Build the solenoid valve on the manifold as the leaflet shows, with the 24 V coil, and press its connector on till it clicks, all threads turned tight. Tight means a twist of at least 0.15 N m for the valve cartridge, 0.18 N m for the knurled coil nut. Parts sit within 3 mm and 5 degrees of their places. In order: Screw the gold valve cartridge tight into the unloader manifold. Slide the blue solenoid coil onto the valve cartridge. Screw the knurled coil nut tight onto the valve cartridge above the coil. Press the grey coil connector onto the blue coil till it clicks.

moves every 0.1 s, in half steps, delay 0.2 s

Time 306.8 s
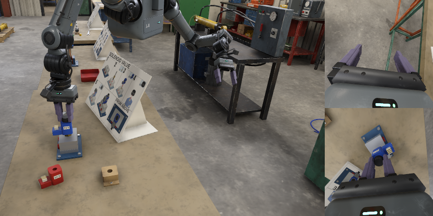C527 R418624460500600500401500511027e445485478 L591625576513573433410480461094e554597687

R500500502500610500500e474494510
R500500502500610500500
R500500502500610500500
R502500501500610500500
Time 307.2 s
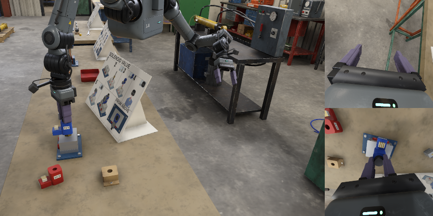C527 R418624460500600500442500581027e438483481 L591625576513573433410480461094e554597687

R502500500500610500500
R502500500500610500500e472498513
R502500500498610500500
R500500500498610500500
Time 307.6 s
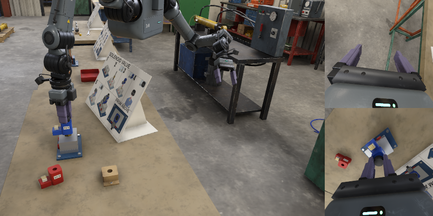C527 R418624460500600500521500598027e431483484 L591625576513573433410480461094e554597687

R500500500498610500500
R500500500498606500500e474502512
R500500500498590500500
R500500500498574500500
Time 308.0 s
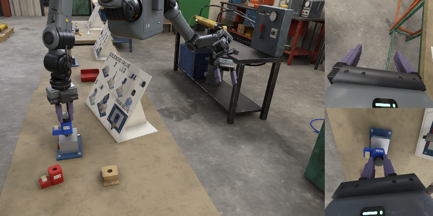C527 R418624460500600500587500550027e424483487 L591625576513573433410480461094e554597687

R500500500500556500500
R500500500500540500500
R500500498500528500500
R500500500500518500500
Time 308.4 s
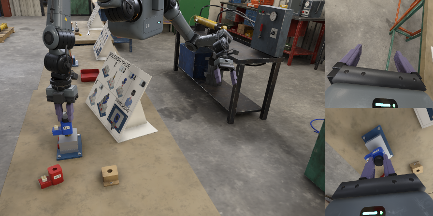C527 R418624460500600500600500496027e420483489 L591625576513573433410480461094e554597687

R500500500500510500500
hold
hold
R500500500500502500513
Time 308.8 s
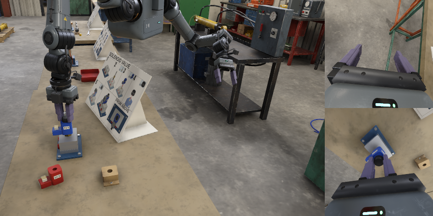C527 R418624460500600500599500483027e419484490 L591625576513573433410481461094e554597687

hold
hold
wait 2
R500500500500502500500
hold
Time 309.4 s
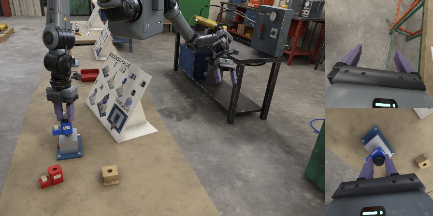C527 R418624460500600500598500483034e419484490 L591625576513573433410480461094e554597687

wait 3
R500498500
R500494500
R500482502500498500500
R499468504500492500500
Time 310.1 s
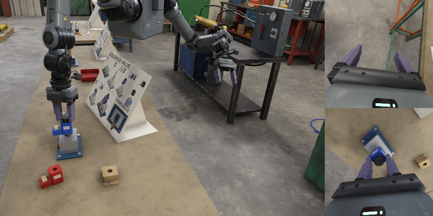C527 R418624460500600500598500482040e419484490 L591625576513573433410480461094e554597687

R493454514500476500500
R486446528500456500504e525450537
R476450547500432500500e532450538
R472462562500414500500
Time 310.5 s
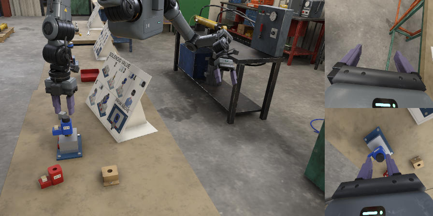C527 R417616462500600500600500495040e420478494 L591625576513573433410480461094e554597687

R468476573502404500500e539468517
R465486576502400500500e567484486
R463496579500400500500e584510449
R463506579500400500500e582540423
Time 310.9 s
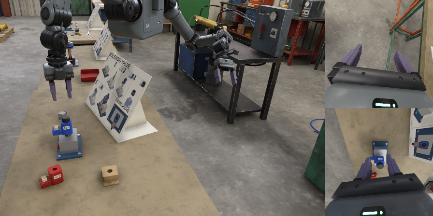C527 R410608476500600500582500557044e428468501 L591625576513573433410480461094e554597687

R463516579500398500500e548562418
R464524574500398500500e498562441
R466534572500398500500e461558458
R469544567500400500500
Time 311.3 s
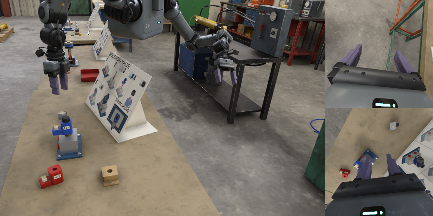C527 R402610494500600500519500598044e443476487 L591625576513573433410481461094e554597687

R471554560500398500500
R476562553500398500500
R482570543500400500500
R485570532500406502500
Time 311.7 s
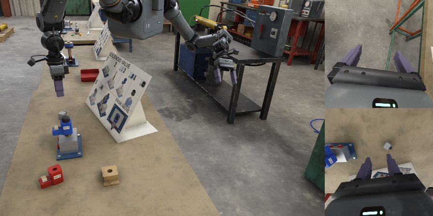C527 R395621508500600500446500584044e432490478 L591624576513573433410480461094e554597687

R491560523500424502500e479588474
R495544514500446500500e493572479
R496526507500468500500e494538491
R499510502500486500500
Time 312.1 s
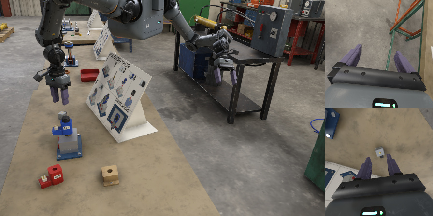C527 R393635514500600500407500536044e424510472 L591624576513573433410481461094e554597687

R500502500
hold
hold
hold
hold
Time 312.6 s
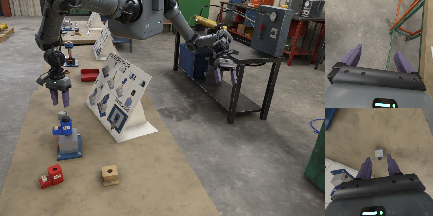C527 R392637515500600500403500526044e423515471 L591625576513573433410480461094e554597687

R500506500
R498516499
R498534499500498500500
R500550500
R500552500
R500544500
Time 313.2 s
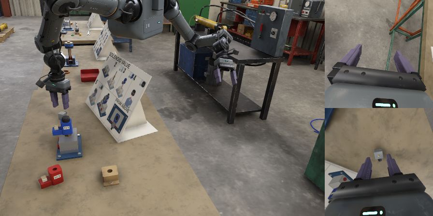C527 R392641515500600500403500525044e421519471 L591625576513573433410480461094e554597687

R500528500
R500514500
hold
hold
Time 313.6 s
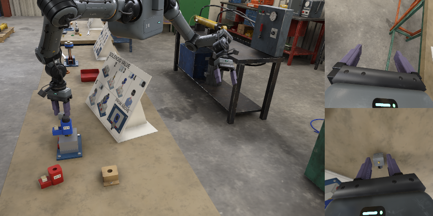C527 R392650515500600500403500525044e419527470 L591625576513573433410481461094e554597687

R500500500500500500460
R500500500500500500460
R500500500500500500460
hold
R500500500500500500464
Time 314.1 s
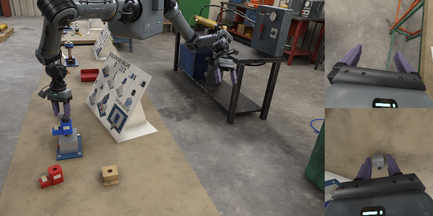C527 R392651515500600500403500525043e419527470 L591625576513573433410480461094e554597687

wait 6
R500498500
R500494500500496500500
R501480496500488500500
R502462489500474500500
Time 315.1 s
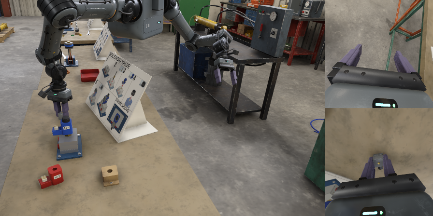C527 R392651515500600500403500525027e419527470 L591625576513573433410480461094e554597687

R504438474500452500500
R511422460500430500500
R515420441500416500500
R519428425502408500500
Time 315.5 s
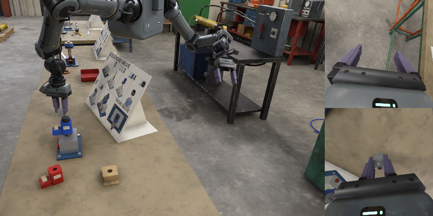C527 R393643512500600500400500504027e422518470 L591625576513573433410481461094e554597687

R524442412502404500500
R526454403500402500500
R527466397500404500500
R526476393500404500500
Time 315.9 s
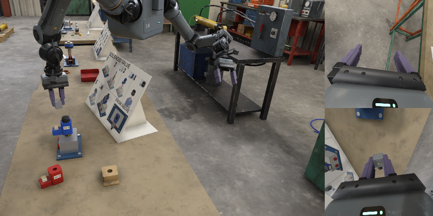C527 R397627496499600500420500440027e435497474 L591625576513573433410481461094e554597687

R527486391500404500500
R528494395500408500500
R526500411500422500500
R525506432500438500500
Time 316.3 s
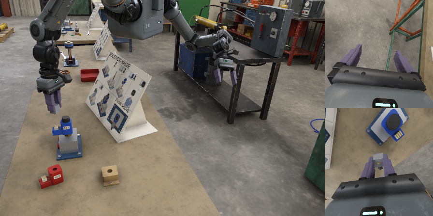C527 R403621473500600500481500402027e446490475 L591625576513573433410481461094e554597687

R521512460500460500500
R514512482500482500500
R507508494500494498500
R501504498
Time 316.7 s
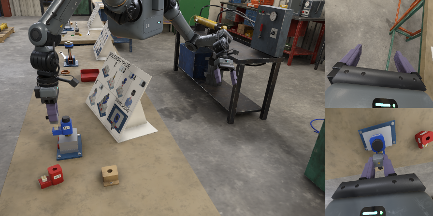C527 R408622458499600500529500404027e451491474 L591625576513573433410481461094e554597687

hold
hold
hold
hold
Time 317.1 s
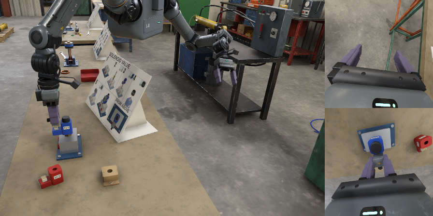C527 R409624457500600500531500405027e451492473 L591625576513573433410481461094e554597687

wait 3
R500502500
R500506500
R500510500
R500514502
R500516502
R498516500
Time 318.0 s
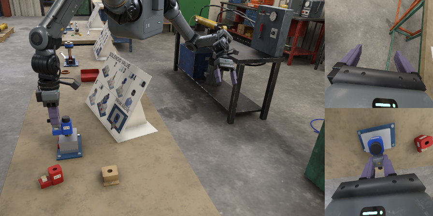C527 R409625457500600500531500405027e450493473 L591625576513573433410480461094e554597687

R500516500
R500518500
R500520502
R500518502
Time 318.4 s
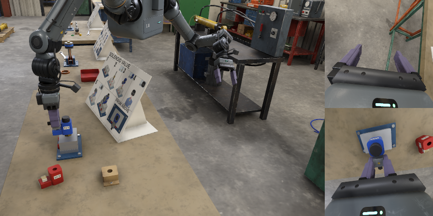C527 R409627457500600500531500405027e449495472 L591624576513573433410480461094e554597687

hold
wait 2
R500508500
R500502500
R500500500
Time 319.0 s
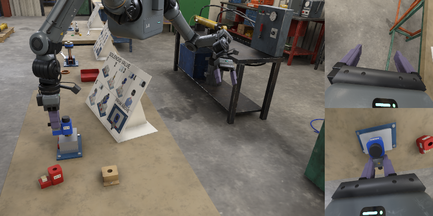C527 R409628457500600500531500405027e449495472 L591625576513573433410480461094e554597687

R500496500
hold
hold
hold
R500496500500500500515
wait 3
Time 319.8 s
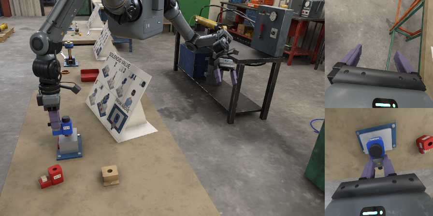C527 R409628457500600500531500405027e449495472 L591624576513573433410481461094e554597687

hold
hold
hold
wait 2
R500496500
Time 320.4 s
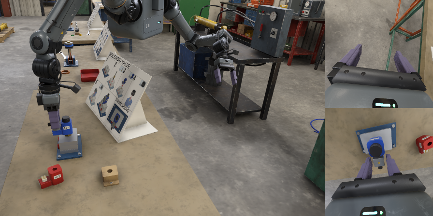C527 R409628457500600500531500405042e449495472 L591625576513573433410481461094e554597687

R500486500
R501472498498502500500
R504458493492508502500
R510452483486516501518
R519452469473530500500e521458528
